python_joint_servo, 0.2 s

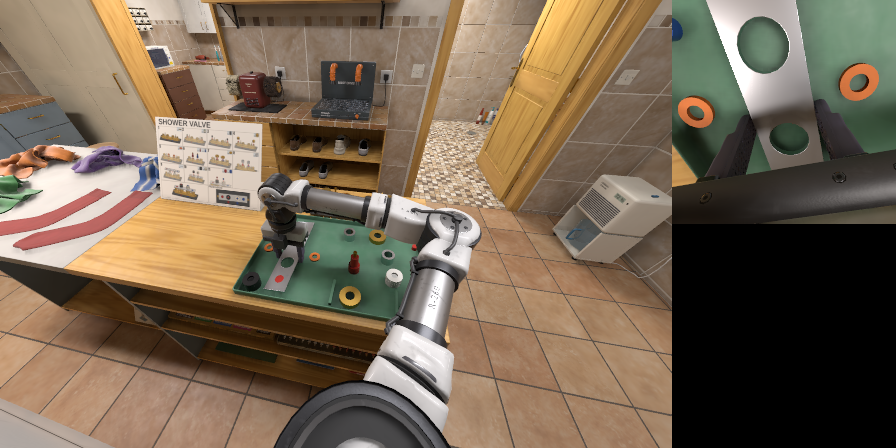R joints 22 93 -86 111 -86 92 88, 628 257 877, 1 1 -100, 3 -100 -1, 58. Torso joints 582. Base. Camera 251 21 1381, 72 19 -67, 25 -97 0
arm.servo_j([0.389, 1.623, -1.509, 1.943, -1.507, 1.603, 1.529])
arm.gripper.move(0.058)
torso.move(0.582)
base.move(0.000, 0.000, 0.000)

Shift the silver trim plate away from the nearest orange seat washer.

arm.servo_j([0.389, 1.622, -1.510, 1.943, -1.509, 1.602, 1.529])
arm.gripper.move(0.073)
